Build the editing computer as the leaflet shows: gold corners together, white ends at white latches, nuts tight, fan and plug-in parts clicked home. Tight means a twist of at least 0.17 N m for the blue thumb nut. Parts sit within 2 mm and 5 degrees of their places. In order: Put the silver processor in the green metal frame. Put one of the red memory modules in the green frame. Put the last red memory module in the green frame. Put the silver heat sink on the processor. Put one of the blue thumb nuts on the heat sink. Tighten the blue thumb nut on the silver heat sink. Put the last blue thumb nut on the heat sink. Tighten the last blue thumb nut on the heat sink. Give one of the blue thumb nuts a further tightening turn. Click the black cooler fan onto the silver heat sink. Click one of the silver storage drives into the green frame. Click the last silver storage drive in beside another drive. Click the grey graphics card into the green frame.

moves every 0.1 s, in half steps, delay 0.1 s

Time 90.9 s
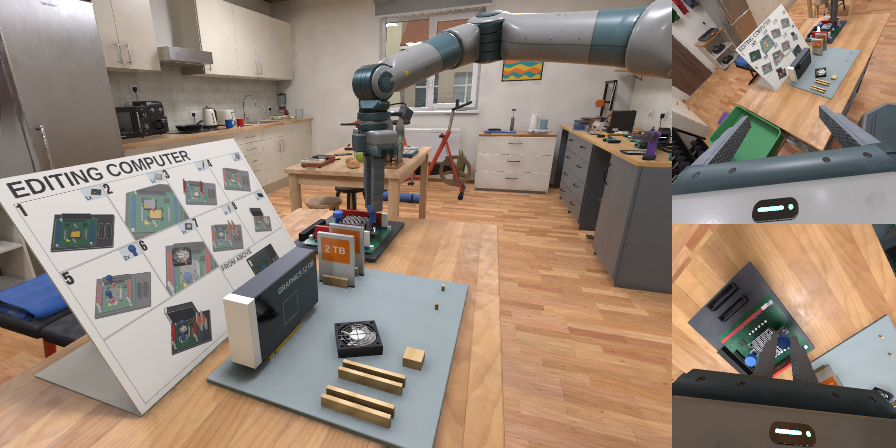C519 R520562453500600500534500406023e592470492 L498505252464562570593520530128e603476182

hold
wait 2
R504502500
R506506502
R506514502
R506518502501500498500
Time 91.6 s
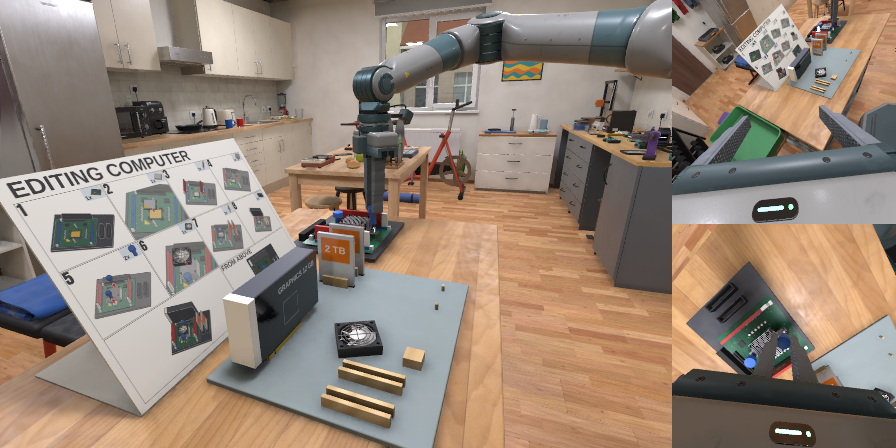C519 R520563453500600500534500406023e592470492 L498505252464562570593520530128e603476182

R503520502
R503520502
R503516502
R503516502499504502500
R503516502499536502500
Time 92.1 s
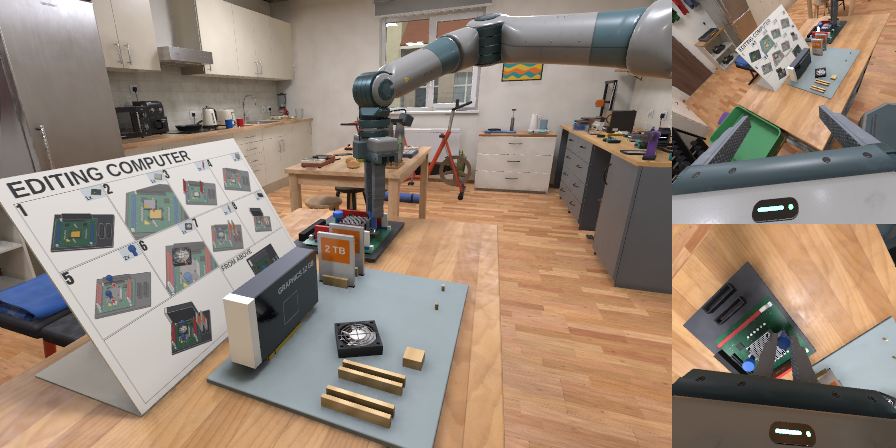C519 R520566453501600501534501406023e591471491 L498504251464561570593520530128e603476182

R502508501499572502500e495500497
R501502498500610500500e494490494
R500502500500634500500
R500502500499646502500
R500502500499652502500e496490495
